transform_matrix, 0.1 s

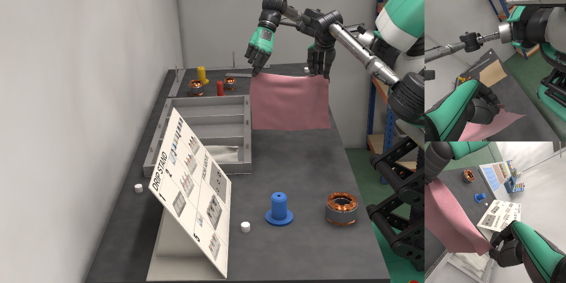R 617 -45 282, 42 -8 -90, 20 98 1, 0, tips 15 40 124, 17 55 125, 7 44 65, -10 42 58, -22 41 53. L 398 1 260, 0 0 -100, 19 98 0, 0, tips 15 -46 122, 19 -58 125, 3 -58 125, -13 -52 121, -27 -54 109. Base. Camera 928 1461 845, -9 -88 -46, -99 14 -7
right matrix: -0.884 0.199 0.424 0.617 0.182 0.980 -0.080 -0.045 -0.431 0.006 -0.902 0.282; gripper: 0.000; thumb: 0.015 0.040 0.124; index: 0.017 0.055 0.125; middle: 0.007 0.044 0.065; ring: -0.010 0.042 0.058; little: -0.022 0.041 0.053
left matrix: -0.981 0.194 0.004 0.398 0.194 0.981 0.000 0.001 -0.004 0.001 -1.000 0.260; gripper: 0.000; thumb: 0.015 -0.046 0.122; index: 0.019 -0.058 0.125; middle: 0.003 -0.058 0.125; ring: -0.013 -0.052 0.121; little: -0.027 -0.054 0.109
base: 0.000 0.000 0.000

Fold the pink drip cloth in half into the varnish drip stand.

right matrix: -0.885 0.198 0.422 0.603 0.182 0.980 -0.079 -0.030 -0.429 0.007 -0.903 0.272; thumb: 0.016 0.046 0.122; index: 0.017 0.050 0.123; ring: -0.010 0.043 0.057; little: -0.021 0.041 0.053
left matrix: -0.981 0.195 0.002 0.385 0.195 0.981 0.002 0.016 -0.001 0.002 -1.000 0.251; thumb: 0.019 -0.072 0.108; index: 0.020 -0.039 0.117; middle: 0.004 -0.048 0.121; little: -0.028 -0.055 0.109
